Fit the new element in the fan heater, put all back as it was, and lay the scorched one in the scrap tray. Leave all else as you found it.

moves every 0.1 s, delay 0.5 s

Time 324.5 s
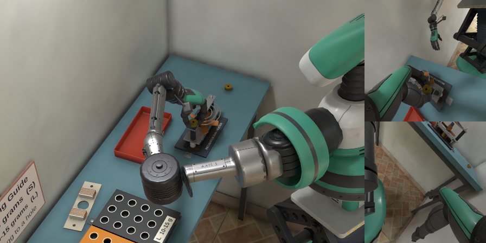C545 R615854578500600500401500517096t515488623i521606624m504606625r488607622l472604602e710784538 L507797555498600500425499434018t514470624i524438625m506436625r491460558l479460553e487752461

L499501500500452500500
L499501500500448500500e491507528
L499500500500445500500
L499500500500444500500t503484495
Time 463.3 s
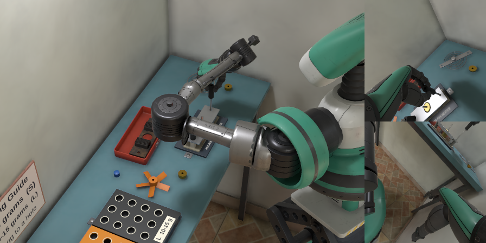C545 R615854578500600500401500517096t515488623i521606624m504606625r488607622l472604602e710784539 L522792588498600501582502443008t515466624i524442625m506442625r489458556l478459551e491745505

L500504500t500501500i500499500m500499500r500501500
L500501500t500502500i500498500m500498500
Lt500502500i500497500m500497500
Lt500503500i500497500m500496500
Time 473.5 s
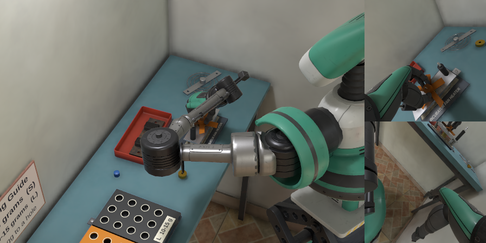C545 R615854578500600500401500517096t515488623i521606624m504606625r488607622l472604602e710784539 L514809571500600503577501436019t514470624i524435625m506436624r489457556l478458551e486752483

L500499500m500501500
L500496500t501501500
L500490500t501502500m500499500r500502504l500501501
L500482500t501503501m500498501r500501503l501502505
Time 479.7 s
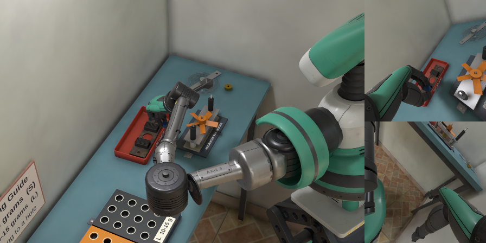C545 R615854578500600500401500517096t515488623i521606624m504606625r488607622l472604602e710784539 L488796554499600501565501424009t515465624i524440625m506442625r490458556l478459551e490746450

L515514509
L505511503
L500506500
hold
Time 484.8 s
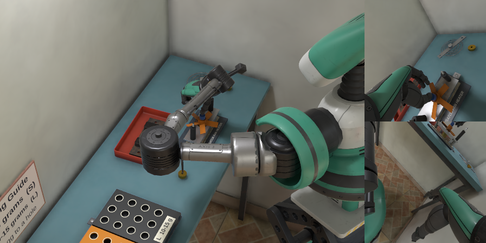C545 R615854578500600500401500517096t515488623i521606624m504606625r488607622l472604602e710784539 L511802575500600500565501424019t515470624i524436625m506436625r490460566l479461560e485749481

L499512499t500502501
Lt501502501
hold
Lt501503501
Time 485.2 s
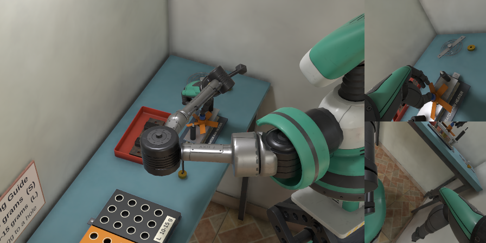C545 R615854578500600500401500517096t515488623i521606624m504606625r488607622l472604602e710784539 L512802575500600501564501424018t515469624i524436625m506436625r490460566l479461560e485750481

hold
Lt502504501
L499507499t502504502
L499502498
L503498494
L508496490t501505501
L508501490t500504500
L505508494500500501500t499493499i500503500m500503500
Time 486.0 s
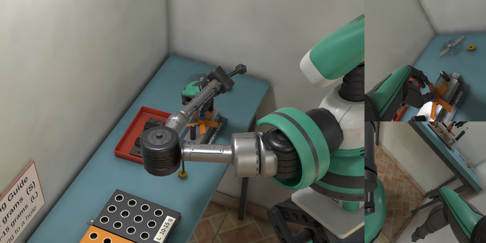C545 R615854578500600500401500517096t515488623i521606624m504606625r488607622l472604602e710784539 L512802575500600501564501424018t514469624i524436625m506436625r490460566l479461560e485750481

L502511498t499491499i500505500m500505500
L500511500i500505500e500500500
L500506500t500494500i500505500m500505500
L500502500t500498499i500501500m501500500
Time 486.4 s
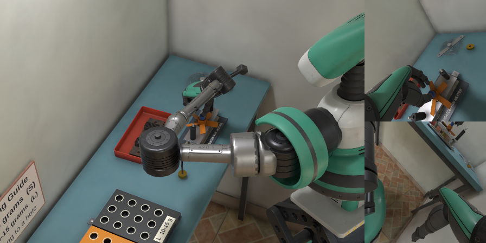C545 R615855578500600500401500517096t515488623i521606624m504606625r488607622l472604602e710785539 L513802573500600500565500424021t516472626i524436625m506436625r490460566l479461560e485750480

Lt500493498i499502499m500502499r500500499l500500499
Lt501488496i499504498m500504498r500500497l500500497
Lt501485495i499506498m499506497l501500497
L500500500r500500497
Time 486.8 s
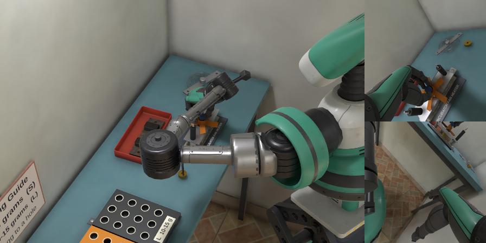C545 R615854578500600500401500517096t515488623i521606624m504606625r488607622l472604602e710784539 L514805571499600500565501424012t515468625i524439626m506440625r490460566l479461560e485751479

Li499506498r500500497l501499498
Ll501499498
Lr500500497l500500498
L499498500r500500497l500500498
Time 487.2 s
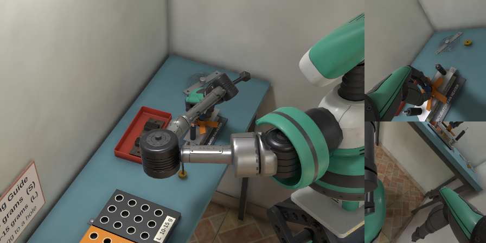C545 R615854578500600500401500517096t515488623i521606624m504606625r488607622l472604602e710784539 L514806571499600500565501424010t515466625i524440625m506441625r490460565l478461558e485751480

hold
L500498501r500499497l500499498
hold
hold
Lt500490497i499505499m500504499l500500499
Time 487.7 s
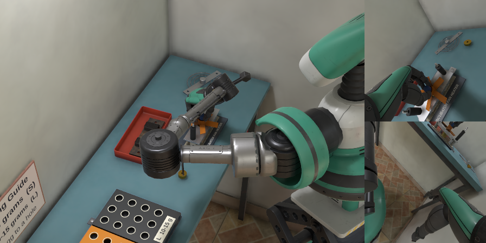C545 R615854578500600500401500517096t515488623i521606624m504606625r488607622l472604602e710784539 L515806571499600500565501424009t516465624i524441625m506442625r490460561l479460555e485751479

L499499500t500497499i500502499m500501499l501500500
Lt500501500i500499500m500499500r500500501l500500501
L500500500t500501500i500498500l500500501
Lt500501500i500498500m500498500
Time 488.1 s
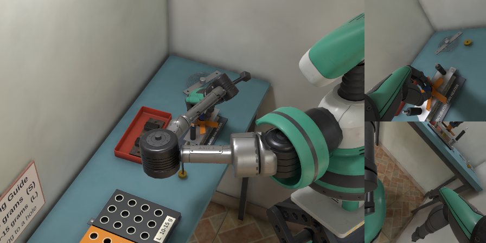C545 R615854578500600500401500517096t515488623i521606624m504606625r488607622l472604602e710784539 L515806571499600500565500424009t516465624i524441625m506442625r490459557l479459552e485751480

L500500500t500502500i500497500m500497500
Lt500503500m500496500
Lm500498500
Lm500499500r500501501l500500501
L500497500m500499500r500500503l501502503
L500493500t500502500i499497500m500497501r500500504l501502503
L500487499t500503500i499496500m501496501r500500503l501502503
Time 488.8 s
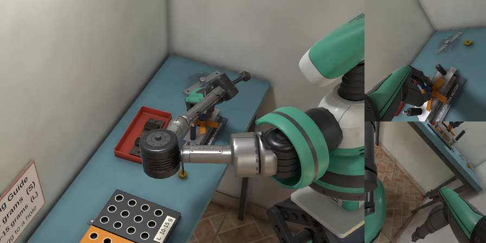C545 R615854578500600500401500517096t515488623i521606624m504606625r488607622l472604602e710784539 L514806571499600500565501424014t516469625i524438625m506439625r491459558l478459553e485751479

L501481500500501500500l500500502
L501472507500505500500r499500502l500500502
L501467516500510500500m500499500l500500502
L501475531500513500500r500500502
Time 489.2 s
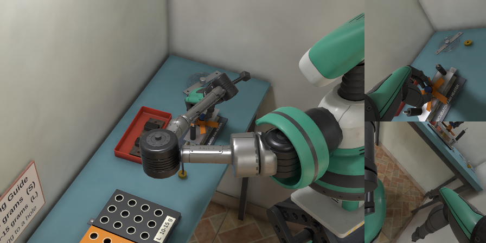C545 R615854578500600500401500517096t515488623i521606624m504606625r488607622l472604602e710784539 L514805572499600500565501424019t515471625i524437625m506437625r491460559l478460554e485750479

L501488545500514500500r500500502l500500502e504494532
L502500552500514500500r500500502e507498539
L502508553500514500500e509503538
L502513552501515500500r500500501e511506537
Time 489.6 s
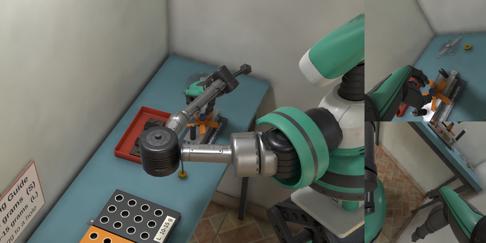C545 R615854578500600500401500517096t515488623i521606624m504606625r488607622l472604602e710784539 L514797572499600500562501422025t515474625i523433625m507433626r490460562l479461557e485748480

L502516552501515500500e514508537
L502519551501514500500e517510537
L502521550501514500500e520511537
L501526548501514500500e523513536
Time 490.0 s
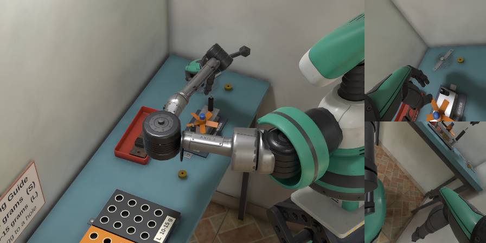C545 R615854578500600500401500517096t515488623i521606624m504606625r488607622l472604602e710784539 L515791590499600500545500411025t515474625i523433625m506433626r490460565l479461559e487745492

L501528545501514501500
L501531535501513501500
L501532524501511500500
L500526512502507500500
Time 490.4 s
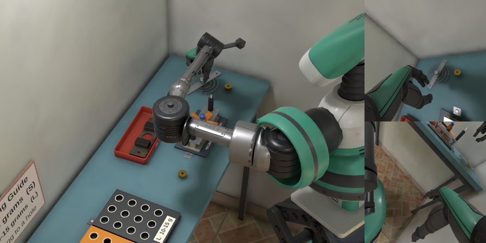C545 R615854578500600500401500517096t515488623i521606624m504606625r488607622l472604602e710784539 L516797613499600499524500403026t515474625i523433625m506433626r490460566l478461560e493748509

L500517503
L499509499
L499503499500500500500
hold
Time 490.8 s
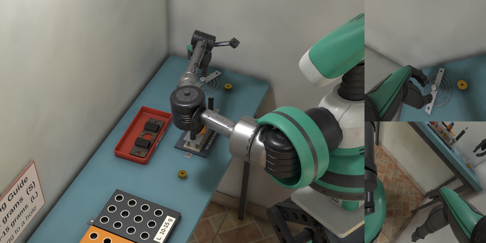C545 R615855578500600500401500517096t515488623i521606624m504606625r488607622l472604602e710784539 L516809631499600499503499400026t515474625i523433625m506433626r490460566l478461560e504754524

hold
hold
L500503500
L500506501
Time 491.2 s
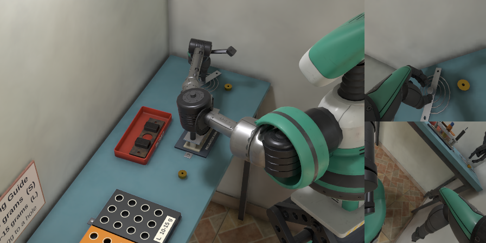C545 R615854578500600500401500517096t515488623i521606624m504606625r488607622l472604602e710784539 L516816635499600501497501400026t515474625i523433625m506433626r490460566l478461560e508759527

L500509501500501500500
L500510501t500496500i500503500m500503500
L500509500t500494500i500505500m500506500
L500506500
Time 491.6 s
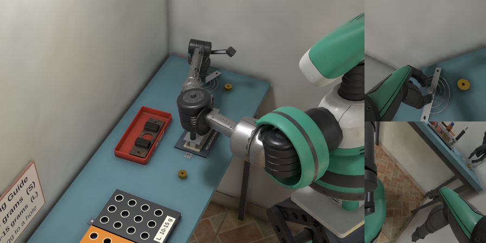C545 R615855578500600500401500517096t515488623i521606624m504606625r488607622l472604602e710784539 L516817634499600500497500400026t515474625i523433625m506433626r490460566l478461560e508759527

L500503499t500495500i500505500m500506500
Lt500500499i500505500m500503500
Lt500494498i500502499m500503498
L500501500t501485496i499505498m500506497r500500498l501499498
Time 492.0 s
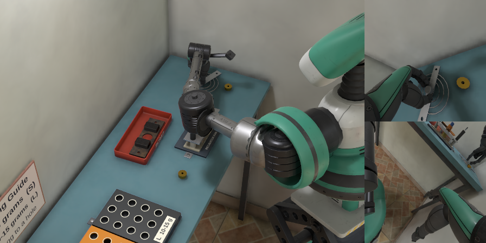C545 R615855578500600500401500517096t515488623i521606624m504606625r488607622l472604602e710784539 L516821635500600500496500400023t515472625i523434625m506434626r490460566l478461560e509761527

Lt502478493i499507497m499508496r500500497
Lt502483495i499506498m499507497l501499497
Li499507498m499508497r500500497l501500497
Lm500508497r500500497
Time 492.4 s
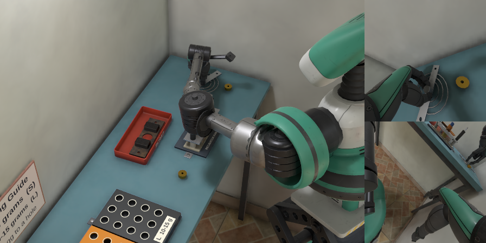C545 R615854578500600500401500517096t515488623i521606624m504606625r488607622l472604602e710784539 L516822635499600501496501400016t515470625i524439626m506439626r490460566l478461560e509761527

L500499499t501485495l500500498
L500493497500499500500r500500497l500500498
L499484494500498500500
L500469488500496500500i498508497r500499497l500499498e483482487
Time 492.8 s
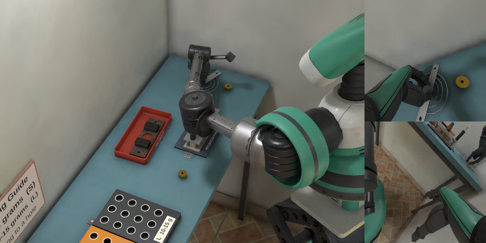C545 R615854578500600500401500517096t515488623i521606624m504606625r488607622l472604602e710784539 L516822635499600500496500400013t515467624i524438625m506439625r490460563l479460557e509762527

L499458482500494500500
L499453476500493500500t501483494i498509497m500509496r500499498l500499498
L499453471500493500500t501480493i498510497m500510496
L499456466499493500500t502478492i498511496m500511495r499499498l500499498
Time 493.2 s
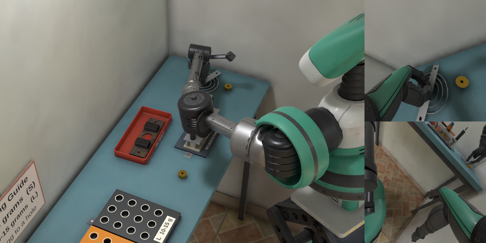C545 R615855578500600500401500517096t515488623i521606624m504606625r488607622l472604602e710784539 L516820634499600500497500400013t516467624i524438625m506439625r490460560l479460554e508761527

L499460461499493500500e481480469
L499467456499493500500e482482466
L498473452499493500500r500499500e483487461
L498481449499493499500e485492459
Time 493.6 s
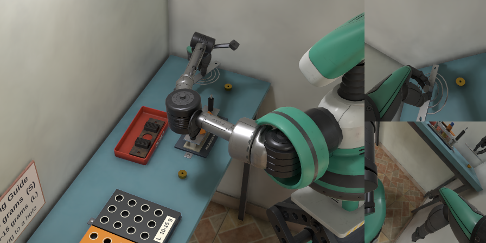C545 R615854578500600500401500517096t515488623i521606624m504606625r488607622l472604602e710784539 L516803625499600501506501400013t516467624i524438625m506439625r490459557l479459552e500753519

L498487447500493499500e487494455
L498496445499493500500
L499501446499493500500
L499510453499494500500
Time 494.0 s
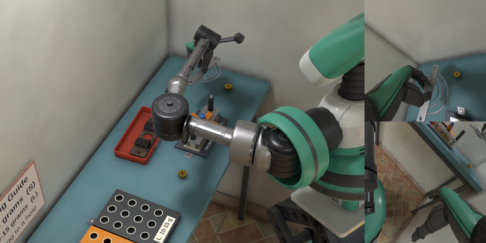C545 R615855578500600500401500517096t515488623i521606624m504606625r488607622l472604602e710784539 L516787608498600501517501401013t516467624i524438625m507439625r490458556l478458551e491745505

L499517463499494500500
L500518479
L500514493
L500507499
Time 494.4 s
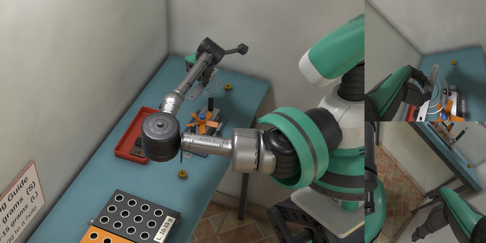C545 R615854578500600500401500517096t515488623i521606624m504606625r488607622l472604602e710784539 L515783585499600501528502404013t516467624i524438625m507439625r490457556l478458551e486743486

L500502500499499500500
hold
hold
hold
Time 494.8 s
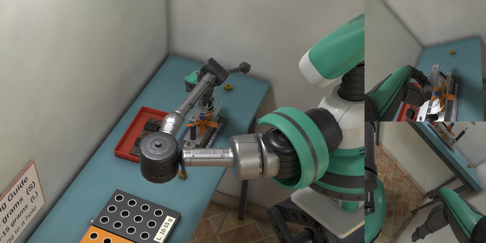C545 R615854578500600500401500517096t515488623i521606624m504606625r488607622l472604602e710784539 L515790572498600501534501406013t516467624i524438625m507439625r490457556l478458551e485745472

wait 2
L500502499501501501500
L500504499501501502500
L500506498
L500507499
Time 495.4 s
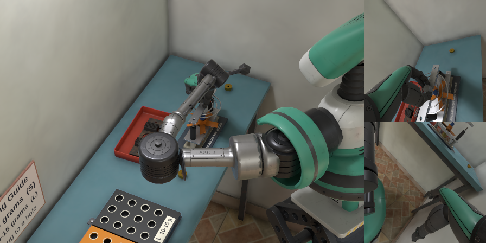C545 R615854578500600500401500517096t515488623i521606624m504606625r488607622l472604602e710784539 L515791572499600500535500406013t516467624i524438625m507439625r490457556l478458551e485746472

L500507500
L500505500
hold
L500500500
hold
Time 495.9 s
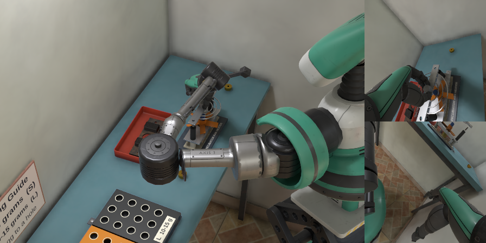C545 R615854578500600500401500517096t515488623i521606624m504606625r488607622l472604602e710784539 L514793571497600501534502406013t516467624i524438625m507439625r490457556l478458551e485746471

hold
hold
L500503499500500501500
L500506500
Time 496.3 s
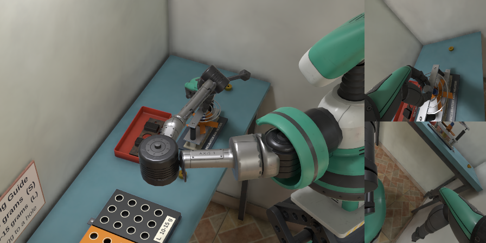C545 R615854578500600500401500517096t515488623i521606624m504606625r488607622l472604602e710784539 L514795571497600501534502406013t516467624i524438625m507439625r490457556l478458551e485747471

L500506501
L500503501
L500501500
L499501499
L499501498
L499501497
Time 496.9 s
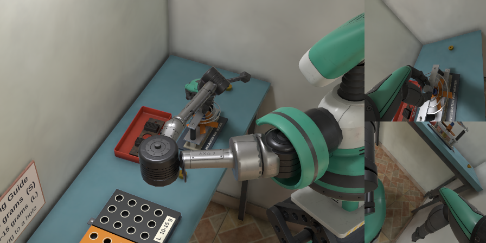C545 R615854578500600500401500517096t515488623i521606624m504606625r488607622l472604602e710784539 L514797571496600501534502406013t516467624i524438625m507439625r490457556l478458551e485748471

L501501498
L502502500t500484494i499508497m499509496
L501503501t500495499i500503500m500503499
L499501501t500501500i500499500m500499500
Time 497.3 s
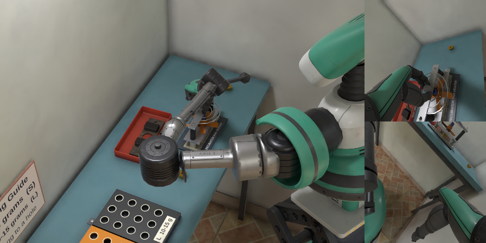C545 R615854578500600500401500517096t515488623i521606624m504606625r488607622l472604602e710784539 L514798571496600501534502406013t516467624i524438625m507439625r490457556l478458551e485748471

Lt500501500
Lt500502500i499498500m500498500
Lt500502500i500498500m500498500
Lt500504500i500496500m500495500
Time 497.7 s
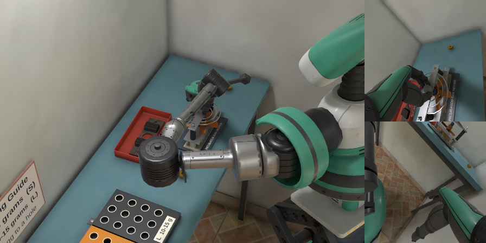C545 R615855578500600500401500517096t515488623i521606624m504606625r488607622l472604602e710784539 L515798571496600501534502406013t516467624i524438625m507439625r490457556l478458551e485748471

L500500500m500496500
Li500498500r500501502l500501503
Lr500502506
L500497500
L500493500t500502500i500499500m500498500r500501504l500500502
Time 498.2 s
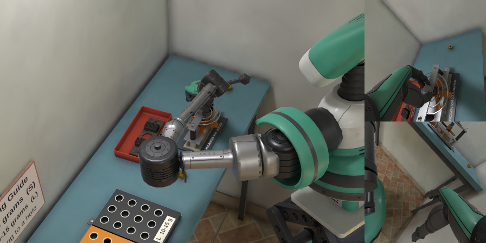C545 R615855578500600500401500517096t515488623i521606624m504606625r488607622l472604602e710784539 L514799571496600501534502406019t515470624i524435625m506436626r490457556l478458551e485749471

L500486500r500500504e500492500
L500480498500501500500r500500502l501502503
L497476492500502500500i500499500r500500502l501502503
L492477483500504499500r500500502l501501503
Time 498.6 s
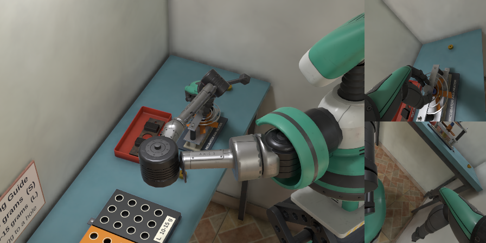C545 R615854578500600500401500517096t515488623i521606624m504606625r488607622l472604602e710784539 L514799571496600501534502406025t515473624i524433625m507433626r490459560l478459553e485749471

L485486469500505499500l500500503
L481500457500506499500
L480511452500506499500
L481516453500506499500
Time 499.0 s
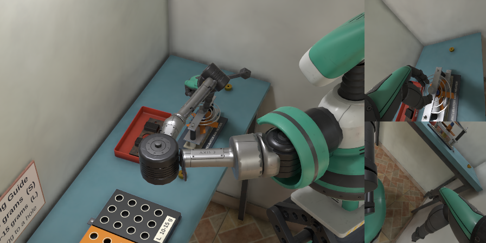C545 R615855578500600500401500517096t515488623i521606624m504606625r488607622l472604602e710784539 L514792570496600501533502406028t515475624i524432625m507431626r490459564l478460556e485746471

L483521454499506499500
L486525455499506499500
L488530458499506499500e532499460
L491535463499506499500
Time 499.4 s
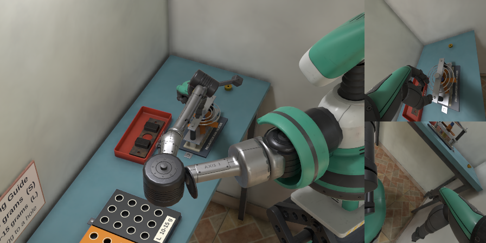C545 R615855578500600500401500517096t515488623i521606624m504606625r488607622l472604602e710784539 L507788556497600501525502403028t515475624i524431625m507431626r490460566l478461559e489744453

L494538474500505500500
L497538484500504500500
L499528493499503500500
L500517498499502500500
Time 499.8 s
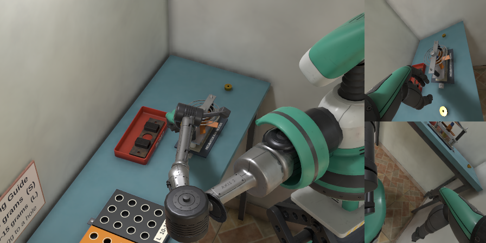C545 R615854578500600500401500517096t515488623i521606624m504606625r488607622l472604602e710784539 L501798536498600501517501401028t515475624i524431625m507431626r490460566l478461559e502743429

L501508500
hold
hold
hold
